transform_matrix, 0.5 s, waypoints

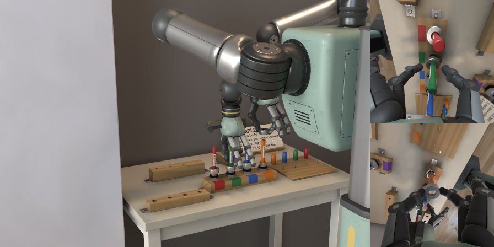R 479 -37 177, -3 -2 -100, -92 -40 3, 26, tips 0 -23 145, 23 78 145, 0 21 146, -23 81 144. L 478 88 90, -2 0 -100, 100 -1 -2, 39, tips 0 29 145, 23 -102 129, 0 -27 146, -23 -102 129. Base. Camera -890 857 647, 88 -39 -27, -41 -91 -2
right matrix: 0.398 -0.917 -0.028 0.479 -0.917 -0.398 -0.015 -0.037 0.003 0.031 -1.000 0.177; gripper: 0.026; thumb: 0.000 -0.023 0.145; index: 0.023 0.078 0.145; middle: 0.000 0.021 0.146; ring: -0.023 0.081 0.144
left matrix: 0.007 1.000 -0.020 0.478 1.000 -0.007 0.003 0.088 0.003 -0.020 -1.000 0.090; gripper: 0.039; thumb: 0.000 0.029 0.145; index: 0.023 -0.102 0.129; middle: 0.000 -0.027 0.146; ring: -0.023 -0.102 0.129
base: 0.000 0.000 0.000

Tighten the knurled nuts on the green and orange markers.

right matrix: 0.398 -0.917 -0.026 0.479 -0.918 -0.397 -0.014 -0.036 0.003 0.029 -1.000 0.115; gripper: 0.012; thumb: 0.000 -0.012 0.141; index: 0.023 0.079 0.144; middle: 0.000 0.004 0.140
left matrix: 0.007 1.000 -0.025 0.478 1.000 -0.007 0.004 0.088 0.004 -0.025 -1.000 0.090; ring: -0.023 -0.102 0.130
